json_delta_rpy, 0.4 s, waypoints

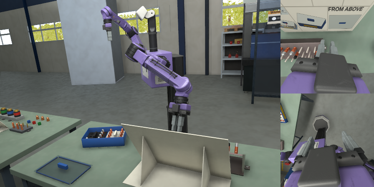R 353 -234 1441, 0 0 -100, 0 -100 0, 94. L 153 715 1018, 30 29 -91, 63 -78 -4, 20. Base. Camera 481 1618 1478, -17 -95 -27, -98 20 -8

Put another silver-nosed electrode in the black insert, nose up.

{"right": {"position": {"x": -0.2, "y": 0.1, "z": 0.2}}, "left": {"position": {"x": -160.7, "y": 53.9, "z": -19.2}, "rotation": {"roll": 1.4, "pitch": -5.3, "yaw": 10.9}, "grip": 0.20}}
